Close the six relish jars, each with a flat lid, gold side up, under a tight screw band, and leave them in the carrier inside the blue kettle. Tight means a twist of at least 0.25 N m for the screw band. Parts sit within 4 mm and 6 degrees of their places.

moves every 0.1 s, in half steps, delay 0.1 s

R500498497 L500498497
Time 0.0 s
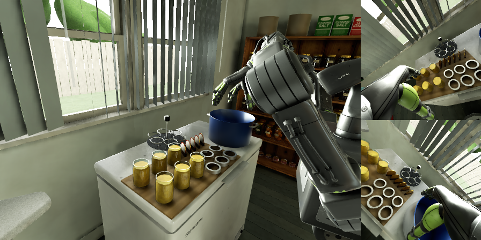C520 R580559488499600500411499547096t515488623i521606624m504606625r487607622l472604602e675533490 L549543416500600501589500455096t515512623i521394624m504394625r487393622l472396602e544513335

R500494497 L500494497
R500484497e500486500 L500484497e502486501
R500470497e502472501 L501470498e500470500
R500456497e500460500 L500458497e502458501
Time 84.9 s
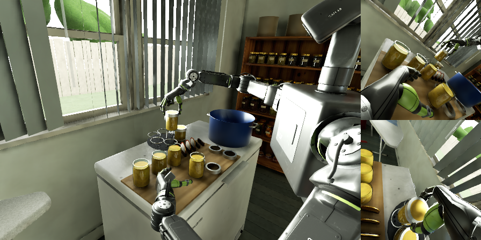C520 R493579499500600500401500489064t515506625i523587625m506585625r490543556l478542551e591539506 L503615407562520576578500437090t515506624i521401626m504400625r488400622l472400605e536598294

hold
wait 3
R502492494
Re498490499
hold
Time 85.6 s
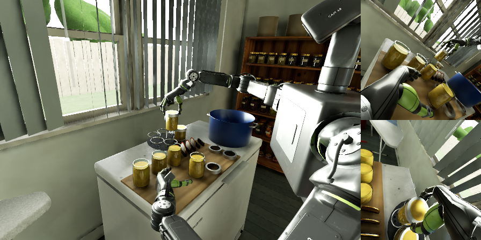C520 R493579499500600500401500489064t515506625i523587625m506585625r490543556l478542551e592538506 L503615407562520576578500437090t515506624i521401626m504400625r488400622l472400605e536598294

hold
hold
hold
R501502498
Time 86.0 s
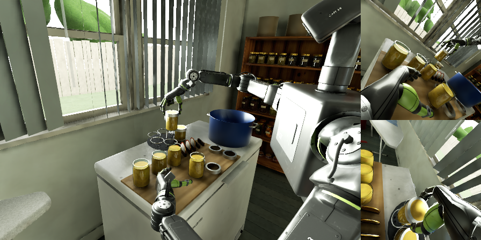C520 R493579499500600500401500489064t515506625i523587625m506585625r490543556l478542551e592537506 L503615407562520576578500437090t515506624i521401626m504400625r488400622l472400605e536598294

R500514500
R499538502
R500558500
R501568498
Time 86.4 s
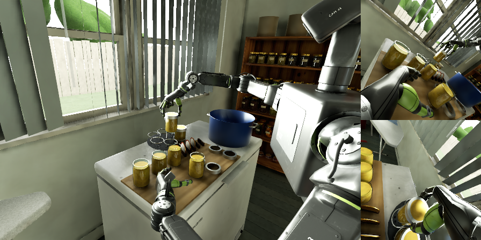C520 R492586500500600500401500489064t515506625i523587625m506585625r490543556l478542551e591540506 L503615407562520576578500437090t515506624i521401626m504400625r488400622l472400605e536598294

R502564497
R502554497
R502542497t501529496i499485499m500486497
R502534497t501526497i499487499m501488497
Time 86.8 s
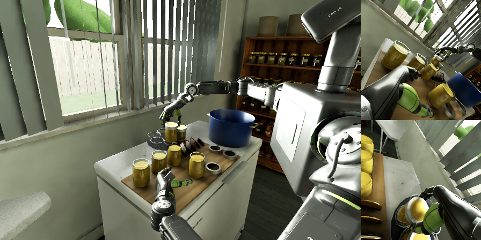C520 R492599500500600500401500489064t515506624i523587625m506585625r490543556l478542551e591543506 L503615407562520576578500437090t515506624i521401626m504400625r488400622l472400605e536598294

R502532497t501519499i499490500m500491499
R502520497t500506500i499497500m500497500
R502508497t500499500i499501500m500501500
R501500496t500497500i500503500m500503500
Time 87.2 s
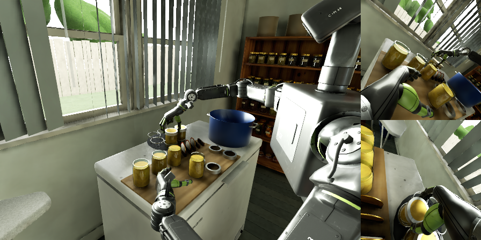C520 R492607500500600500401500489066t514506625i524587626m506586625r490543556l478542551e591545506 L503615407562520576578500437090t515506624i521401626m504400625r488400622l472400605e536598294

Rt501495500i500505500m500506500
R502498497t501495500i500507500m500508500r500500503l500499501
Ri500504500m500505500r500499504l501498505
Rt500499500i500501500r500497507l500498504
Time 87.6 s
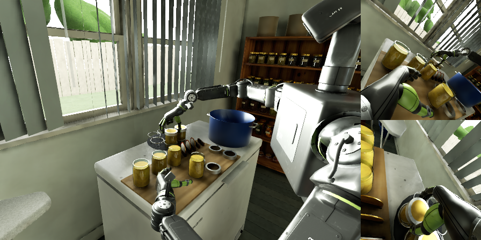C520 R492607500500600500401500489078t515500624i523593626m506593626r490543557l478541552e590545506 L503615407562520576578500437090t515506624i521401626m504400625r488400622l472400605e536598294

Rt500501500r500498504
Rl501498503
R502498497r500500502l501499503
hold
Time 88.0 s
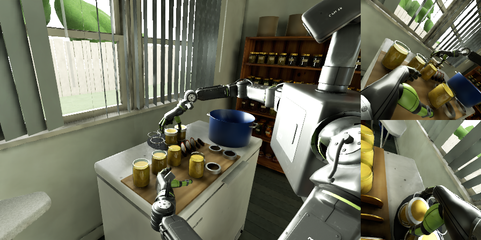C520 R492607500500600500401500489079t515500624i523593626m506594625r490541562l478539556e590545506 L503615407562520576578500437090t515506624i521401626m504400625r488400622l472400605e536598294

R502500497r500500502
Rr500500502l500500501
hold
R501496498l500501501
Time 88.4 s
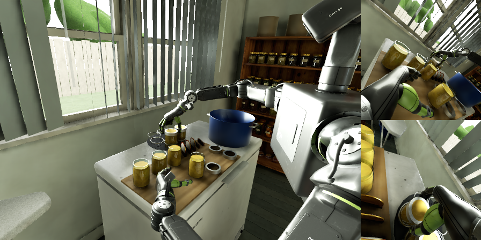C520 R492607499500600500401500489078t515500624i523593626m506594625r490541564l479538558e590545506 L503615407562520576578500437090t515506624i521401626m504400625r488400622l472400605e536598294

Rr500499501l500501501
R501492498
R502488497500498500500
R502478497m500499500
R504464498
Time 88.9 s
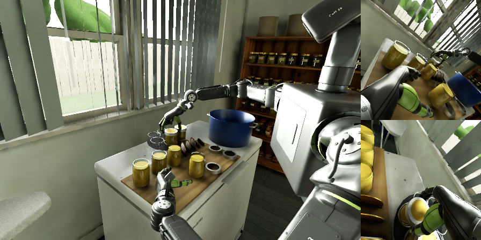C520 R492606500500600500401500488078t515500624i523593626m506594625r490540566l478539559e590545506 L503615407562520576578500437090t515506624i521401626m504400625r488400622l472400605e536598294

R519456494500496500500t500512500i500489500m500488500
R543458489500490500500
R571472484500484500500t500511500i500489500m500488500
R595488482499480502500t500510500i500489500m500488500
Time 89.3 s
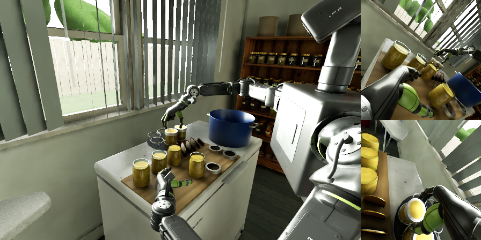C520 R496599499500600500401500485062t515508625i523585626m506585626r490540566l478539559e595543507 L503615407562520576578500437090t515506624i521401626m504400625r488400622l472400605e536598294

R603508481497476508500t500510500i500488500m500488500
R598526480494476518500t500509500i500488500m500488500
R579536483493482520500t500510500i500489500m500494500
R549538491494488515500t500510500i500494500m500494500
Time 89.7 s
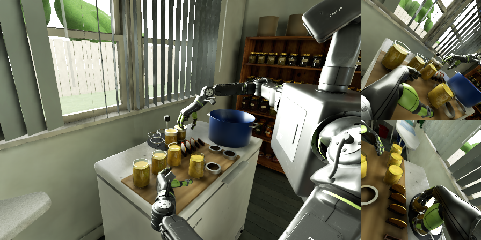C520 R519601495491600497406491467034t515521625i523570626m506569626r490540566l478539559e621541506 L503615407562520576578500437090t515506624i521401626m504400625r488400622l472400605e536598294

R524534495496492509500t500502499i500497499m500497499 L500498497
R508524496t501512497i499492498m500490497r500501498l501500499
R502514497t500503499i500497499m500498499r500501500l501500500
Rt501513497i500494498m500495498r500500498l500500498
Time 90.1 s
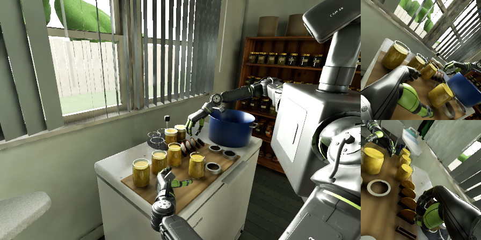C520 R523607494485599495408484463022t515527624i523564625m506564625r490540566l479539559e623541506 L503615407562520576578500437090t515506624i521401626m504400625r488400622l472400605e536598294

Rt500497502i501503501m500503502r500500501l500500501
Rt500502500i500499500m500499500r500500499l500500499
Rt499494502i500505502m500503502r500500501l500500501
Ri500502501
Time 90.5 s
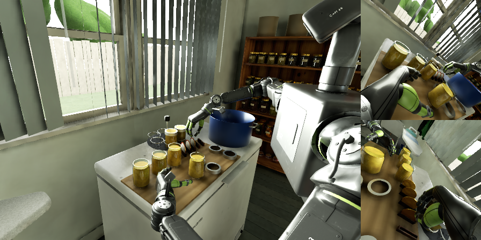C520 R523608494486599494408485463018t515530624i523564626m506564625r490540566l478539559e623541506 L503615407562520576578500437090t515506624i521401626m504400625r488400622l472400605e536598294

hold
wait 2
R502508497500502500500t500502500i500499500m500499500
R504520498499504502500t500501500
R504524498t501505499i500497499m500497499
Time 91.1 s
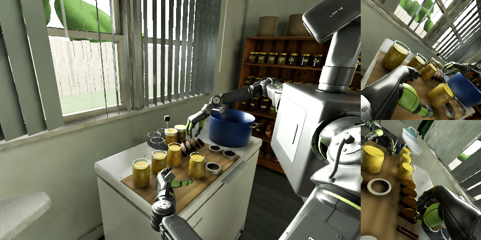C520 R523610494486599494408484464018t515530624i523564626m506564626r490540566l478539559e623541506 L503615407562520576578500437090t515506624i521401626m504400625r488400622l472400605e536598294

R502522497t500505500i500495500m500495500
R501512498i500495500m500495500
R501502498i500496500m500496500
Rt500504500i500494500m500495500
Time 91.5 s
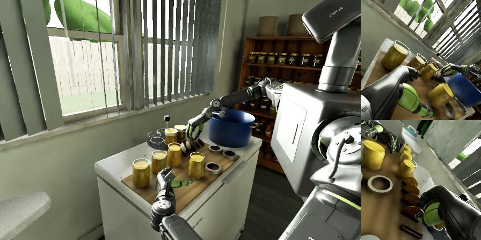C520 R524614494485599494408484465008t515535624i524558625m506558625r490540566l478539559e621542506 L503615407562520576578500437090t515506624i521401626m504400625r488400622l472400605e536598294

R502498497t500504500i500495500m500495500
Rt500504500i500495500m500495500
Rt500504500i500495500m500495500
Rt500503499i500498499m500499499
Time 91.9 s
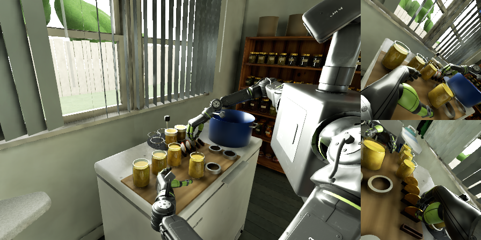C520 R524614494485599494408484465001t515538625i524554626m506554626r490540566l478539559e621542506 L503615407562520576578500437090t515506624i521401626m504400625r488400622l472400605e536598294

Rt501508497i499496498m500497498r500500498l501500499
Rt501513495i498495497m500495496r500500497l501500497
hold
Rt501513496i498493498m500494497r500500497
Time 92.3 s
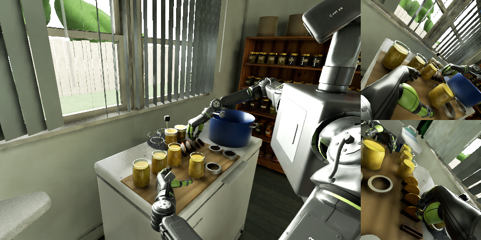C520 R524614494485599494408484465000t515540624i524553625m506553625r490540564l479539557e621542506 L503615407562520576578500437090t515506624i521401626m504400625r488400622l472400605e536598294

Rt501512496r500500497l501500498
Rl501500498
Ri499493497r500500497l500500498
Rl500500498
hold
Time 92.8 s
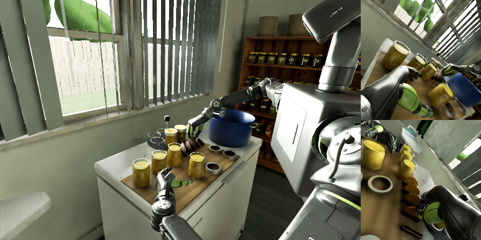C520 R524614494485599494408484465000t515540624i524553626m507553625r491540559l479539554e621542506 L503615407562520576578500437090t515506624i521401626m504400625r488400622l472400605e536598294

Rr500501498l500501498
R501496498
hold
Rt502512495r499501498l500501499
R501498498
hold
R501494498i498494498r500502499l500501499
R502488497
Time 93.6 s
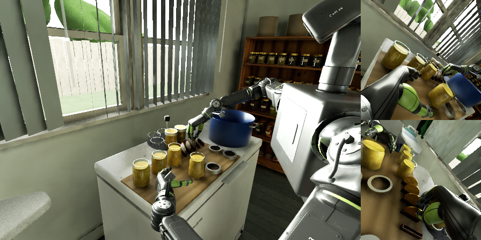C520 R523614494485599494408484465000t516540624i524553625m507553625r490542556l478541551e621542506 L503615407562520576578500437090t515506624i521401626m504400625r488400622l472400605e536598294

R502476497
R501462496503498500500
R501442488510490497500
R502422477519476494500
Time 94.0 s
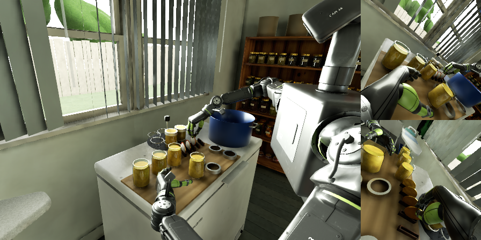C520 R524606493486599496409486461000t516540624i524553626m507553625r490543556l478542551e623541505 L503615407562520576578500437090t515506624i521401626m504400625r488400622l472400605e536598294

R505414459529462491500
R507420439538450488500
R511440414543444484500
R515468395546442484500
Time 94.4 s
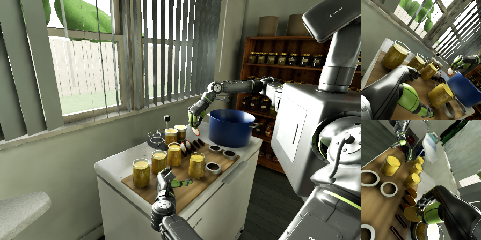C520 R525591484491598516424503435000t516540624i524553626m507553625r490543556l478542551e621541506 L503615407562520576578500437090t515506624i521401626m504400625r488400622l472400605e536598294

R517488381545440486500e414496507 Le498500503
R520496376543440484500
R522498378543442484500
R523502376543442484500
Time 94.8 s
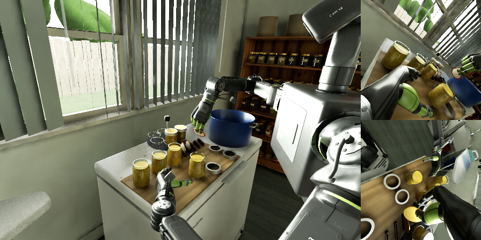C520 R529589460488589544461536416000t516540624i524553626m507553625r490543556l478542551e602540507 L503615407562520576578500437090t515506624i521401626m504400625r488400622l472400605e536598294

R523502376544442487500e330482451
R522504378544442487500e322472422
R522508380543442484500
R524512382543444484500
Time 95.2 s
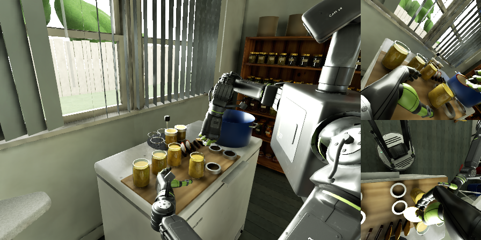C520 R532589435472572563502566425000t516540624i524553626m507553625r490543556l478542551e566536496 L503615407562520576578500437090t515506624i521401626m504400625r488400622l472400605e536598294

R522518395538450488500
R519528420530458490500
R514528451520472492500
R510520480
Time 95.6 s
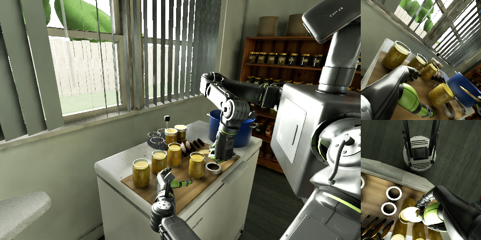C520 R536594413454557568532582453000t516540624i524553626m507553625r490543556l478542551e535535462 L503615406562520576578500437090t515506624i521401626m504400625r488400622l472400605e535598294

R504510498500496500500
hold
hold
hold
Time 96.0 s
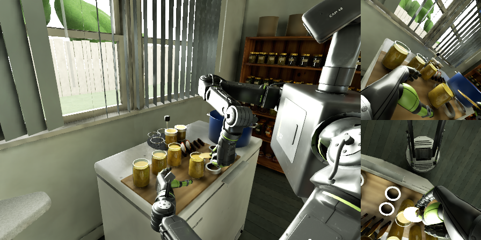C520 R536596413453556568532583454000t516540624i524553626m507553625r490543556l478542551e535536461 L503615406562520576578500437090t515506624i521401626m504400625r488400622l472400605e536598294

hold
hold
R503498500
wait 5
R503498502
hold
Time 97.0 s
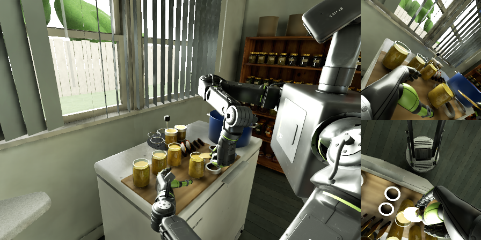C520 R536596413453557568533582454000t516540624i524553626m507553625r490543556l478542551e535536461 L503615406562520576578500437090t515506624i521401626m504400625r488400622l472400605e536598294

hold
hold
R491498516495500494500
R481496533488500489500
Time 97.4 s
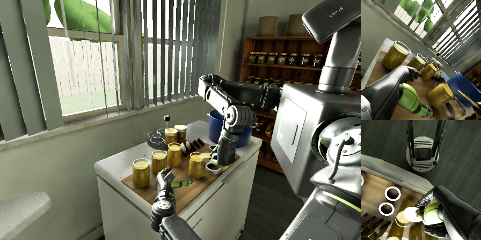C520 R535596414454558567534581453000t516540624i524553626m507553625r490543556l478542551e536536464 L503615406562520576578500437090t515506624i521401626m504400625r488400622l472400605e536598294

R472496549483498485500
R468498554483498483500
R472502546488500489500
R481508533495500496500
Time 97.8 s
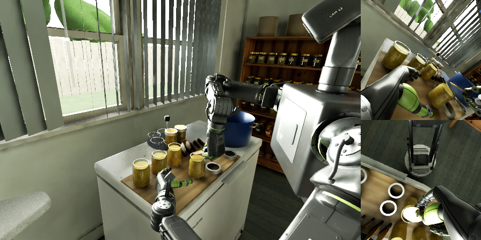C520 R529596425460570559543571444000t516540624i524553626m507553625r490543556l478542551e546538480 L503615407562520576578500437090t515506624i521401626m504400625r488400622l472400605e535598294

R491510516
R496508505
hold
Rt501508498i499495498m499496499
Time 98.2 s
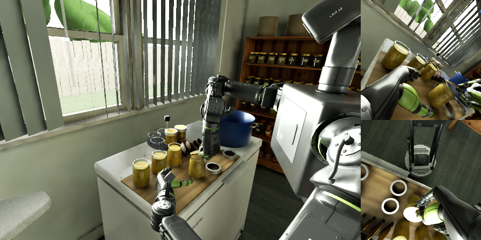C520 R527598427460570559543571444000t516540624i524553626m507553625r490543556l478542551e548539482 L503615406562520576578500437090t515506624i521401626m504400625r488400622l472400605e536598294

Rt500503499i500498499m500499499
Rt500499500i500501500m500501500
Rt500497500i500504500m500503500
Rt500495500i499505500m500505500
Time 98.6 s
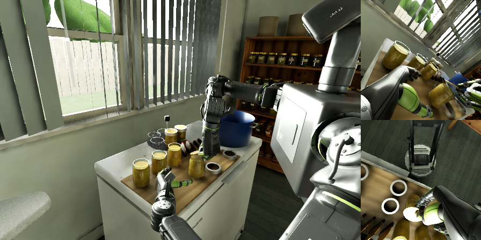C520 R527598427460570559543571444001t515538624i524554626m507554625r490543556l478542551e548539482 L503615406562520576578500437090t515506624i521401626m504400625r488400622l472400605e536598294

Rt500493500i500508500m500507500r500498504l500498504
Rt500496500i500506500r500499504l500499503
Ri500503500r500498507l501498506
Rr500500504
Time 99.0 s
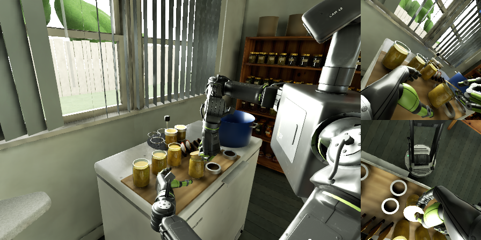C520 R527598427460570559543571444014t515533624i523562626m507561625r490542560l478540554e548539482 L503615406562520576578500437090t515506624i521401626m504400625r488400622l472400605e535598294

Rr500500504l500500503
Rr500500502l500500502
Rr500500502l500500502
Rl501499502
Rr500499502
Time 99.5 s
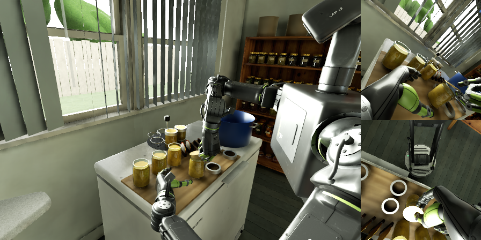C520 R527598427460570559543571444014t515533624i523561626m507562625r490541564l478540558e548539482 L503615406562520576578500437090t515506624i521401626m504400625r488400622l472400605e536598294

R504498495
R506500492
R511500488
R513502485t500493500i500506500m499506500
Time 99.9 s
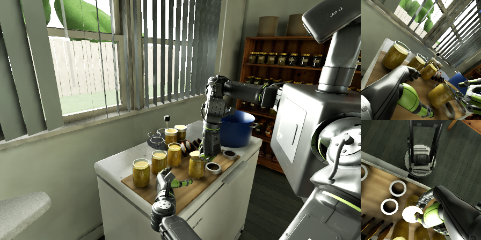C520 R528598426460570559543571444014t515533624i523561626m507562625r490540566l479539559e547539481 L503615406562520576578500437090t515506624i521401626m504400625r488400622l472400605e536598294

R517500483497502500500
R521500485491510499500
R523506502480526498500t500486500i500514500m500514500
R524512522467542498500t500495500i500505500m500505500
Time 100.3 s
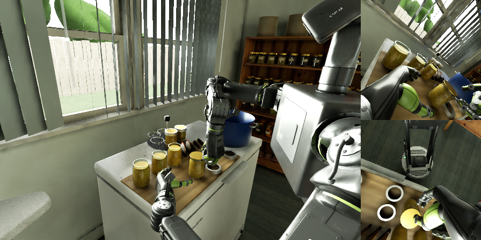C520 R532600423466575557538566435030t515524624i523569626m506569625r490540566l479539559e549541483 L503615406562520576578500437090t515506624i521401626m504400625r488400622l472400605e536598294

R525520538457554498500t500485500i500515500m500515500e602522584
R525526548454560499500t500478500i500521500m500521500
R525526550451562499500i500521500
R525526550451562499500i500513499 L503498502
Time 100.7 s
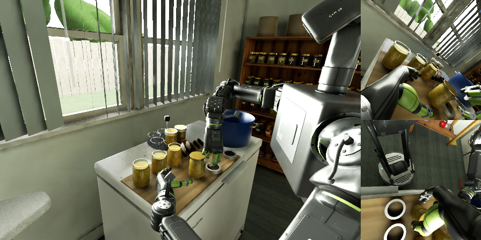C520 R538606432489592537503538408075t515502625i523592626m506592626r490540566l479539559e576546501 L503615407562520576578500437090t515506624i521401626m504400625r488400622l472400605e535598293

R525528550451562499500 L507498517500510500500
R525530548454558499500 L513498537500520500500
R519528541461548499500m500501500 L516496549500524503500
R515526531473536500500 L519498548500522503500
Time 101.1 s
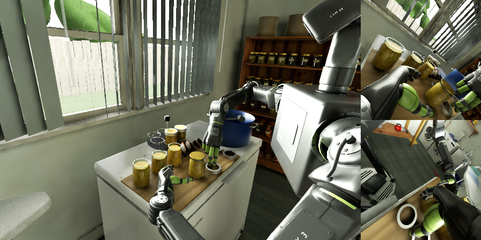C520 R543612441499600510466509406084t515497624i523596625m506596625r490540566l479539559e601547507 L505615412569520570571500430091t515506624i521401626m504400625r488400622l472400605e533598299

R507518515486520499500 L517498532500514500500
R503510502 L511498513
hold
hold
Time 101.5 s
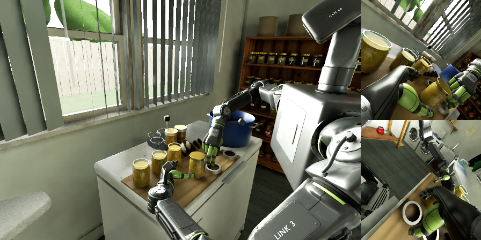C520 R544616444500600500454500411084t515497624i523596625m506596625r490540566l479539559e611546507 L508615418574521564565500424091t515506624i521401626m504400625r488400622l472400605e530598307

R502498497
hold
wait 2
R501498496
R499498494
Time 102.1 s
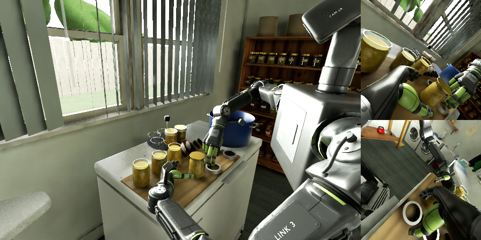C520 R544616444500600500455500411084t515497624i523596625m506596625r490540566l479539559e611546507 L508615418574521564565500424091t515506624i521401626m504400625r488400622l472400605e530598307

hold
hold
R502496497
hold
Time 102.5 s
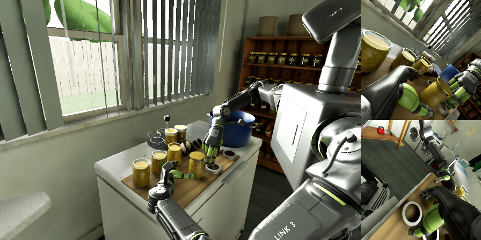C520 R544616443500600500455500411084t515497624i523596625m506596625r490540566l479539559e611546507 L508615418574521564565500424091t515506624i521401626m504400625r488400622l472400605e530598307

R501500498 L503498500t500498500m500501500l500501501
R501508498 L514498508t500499500
R502518497t500501500i500499500m500499500 L528498520r500502500
R502528497499500502500 L541498532t500495501i500503501m500502501l500501501e501500513
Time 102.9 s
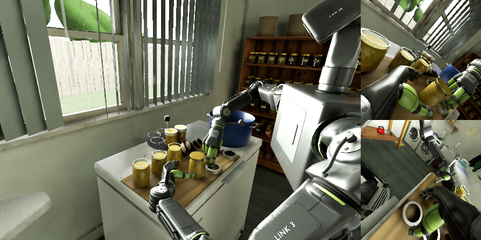C520 R544617443500600500455500411084t515497624i523596625m506596625r490540566l479539559e611546507 L510615420574521564565500424089t515504624i521401626m504401625r488400622l472401605e530598308

R501534498t500502500m501500500 L551498539t500497500i500504500m500504500r500504500l500502501
R501530498t500506501i500497501m500498500r500500499 L549500538t500492501i500504500m500503500
R502524497t500503500i500497500m500497500r499500500 L540506529t500498499m500504500r500504500l500502501
R502518497t500506501i500497501 L528504520t500498500m500501500r500502500l500502501
